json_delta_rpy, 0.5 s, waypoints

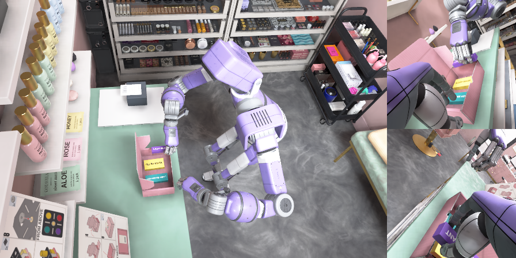R 416 47 932, 22 -1 -98, 6 100 0, 23, tips 15 27 125, 21 66 126, 4 64 125, -12 63 122. L 390 286 979, 12 -22 -97, -46 85 -26, 30, tips 15 -25 124, 21 -69 125, 4 -70 125, -13 -70 122. Base. Camera 593 701 2180, -22 -49 -84, -96 28 8

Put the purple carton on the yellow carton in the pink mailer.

{"right": {"position": {"x": 46.1, "y": 27.5, "z": -57.3}, "rotation": {"roll": 0.2, "pitch": -0.3, "yaw": -0.1}, "grip": 0.09, "thumb": {"thumb_x": 0.0, "thumb_y": 14.1, "thumb_z": -4.0}, "index": {"index_x": -0.9, "index_y": -7.0, "index_z": -1.9}, "middle": {"middle_x": 0.0, "middle_y": -5.0, "middle_z": -2.0}, "ring": {"ring_x": 0.3, "ring_y": -1.9, "ring_z": -0.9}}, "left": {"position": {"x": -0.4, "y": -0.6, "z": 0.4}, "grip": 0.32, "thumb": {"thumb_x": 0.3, "thumb_y": 0.7, "thumb_z": -0.2}, "index": {"index_x": 0.0, "index_y": -0.2, "index_z": 0.0}, "middle": {"middle_x": 0.0, "middle_y": -0.1, "middle_z": 0.1}, "ring": {"ring_x": -0.4, "ring_y": -0.4, "ring_z": -0.7}}}
